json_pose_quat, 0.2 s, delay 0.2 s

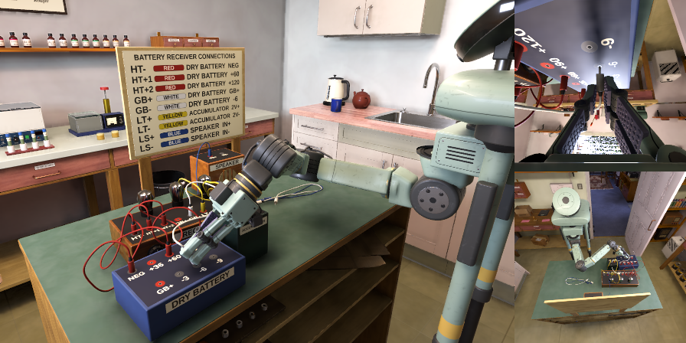R 470 567 113, 18 73 -66, -97 24 1, 11. Base. Camera -23 864 482, 68 -65 -35, -69 -73 1
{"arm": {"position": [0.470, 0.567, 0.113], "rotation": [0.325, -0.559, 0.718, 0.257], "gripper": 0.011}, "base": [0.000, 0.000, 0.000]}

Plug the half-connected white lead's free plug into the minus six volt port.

{"arm": {"position": [0.469, 0.561, 0.113], "rotation": [0.242, -0.584, 0.751, 0.192], "gripper": 0.008}}
